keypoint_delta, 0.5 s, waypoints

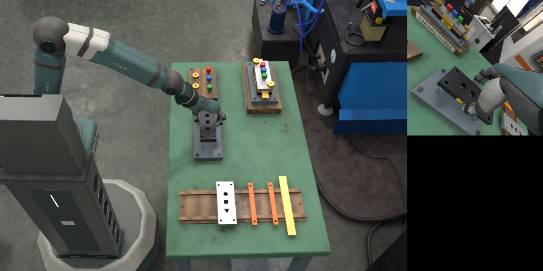R 22 1082 875, 0 100 -2, 100 0 3, 50, tips 15 14 124, 24 79 125, 7 79 125. Base. Camera 1171, 1 80 60, 100 -1 0

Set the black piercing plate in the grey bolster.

R500503500514501501484501500t502530493i499485497m499485496 B500500500
